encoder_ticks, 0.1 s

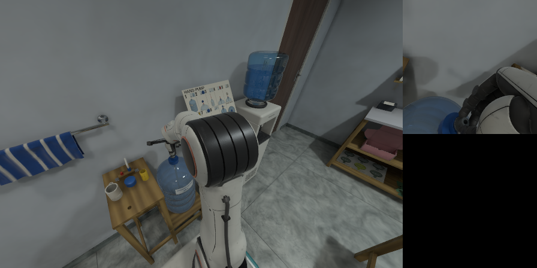R joints 12 4 121 -24 23 19, 606 -119 92, 0 0 -100, 93 -37 0, 8, tips 22 51 177, 35 84 179, 9 76 178, -15 61 79, -31 59 72. Torso joints 396. Base. Camera 11 104 698, 64 -48 -60, -60 -80 0
2185,2095,3422,1773,2305,2269,8,22,51,177,35,84,179,9,76,178,-15,61,79,-31,59,72,396,0,0,2048

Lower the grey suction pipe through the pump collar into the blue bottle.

2185,2096,3422,1773,2305,2269,11,22,49,177,35,85,179,9,78,178,-15,61,79,-30,58,73,396,0,0,2048
